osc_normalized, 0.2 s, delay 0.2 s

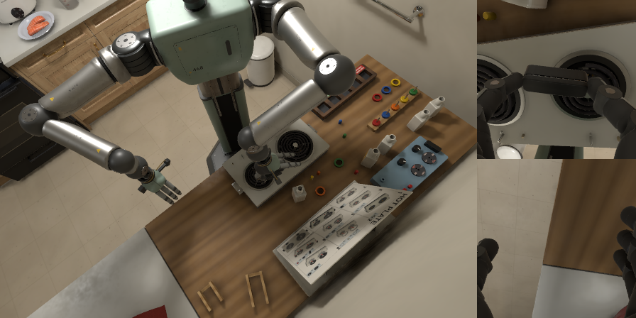R 388 -343 183, 0 0 -100, 78 62 0, 115, tips 0 -67 145, 23 66 147, 0 66 147, -23 66 147. L 461 95 177, 5 19 -98, 16 -97 -18, 59, tips 0 38 145, 23 -103 128, 0 -39 147, -23 -103 128. Base. Camera 826 -4 1204, -41 -1 -91, 26 96 -13

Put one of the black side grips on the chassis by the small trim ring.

[0.000, 0.000, 0.000, 0.000, 0.000, 0.000, -0.82, 0.000, 0.000, 0.000, 0.000, 0.000, 0.000, 0.000, 0.000, 0.000, 0.000, 0.000, 0.000, -0.046, -0.247, 0.006, 0.029, 0.114, -0.419, 0.30, 0.000, 0.000, 0.000, 0.000, 0.000, 0.000, 0.000, 0.000, 0.000, 0.000, 0.000, 0.000, 0.000, 0.000, 0.000]
